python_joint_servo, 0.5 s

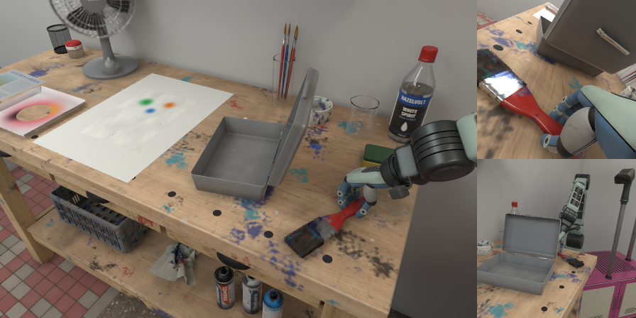R joints -48 -3 7 129 -31 21 56, 554 313 13, -6 10 -99, 89 45 -1, 21, tips 14 23 104, 18 56 105, 3 57 105, -11 57 102, -23 53 92. Camera 121 672 547, 76 -20 -62, -27 -96 -1
arm.servo_j([-0.836, -0.061, 0.115, 2.259, -0.546, 0.370, 0.977])
arm.gripper.move(0.021)
arm.move_thumb(0.014, 0.023, 0.104)
arm.move_index(0.018, 0.056, 0.105)
arm.move_middle(0.003, 0.057, 0.105)
arm.move_ring(-0.011, 0.057, 0.102)
arm.move_little(-0.023, 0.053, 0.092)

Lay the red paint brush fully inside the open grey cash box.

arm.servo_j([-0.845, -0.103, 0.155, 2.137, -0.487, 0.571, 1.012])
arm.gripper.move(0.006)
arm.move_thumb(0.013, 0.042, 0.098)
arm.move_index(0.017, 0.045, 0.102)
arm.move_middle(0.003, 0.051, 0.103)
arm.move_ring(-0.010, 0.053, 0.102)
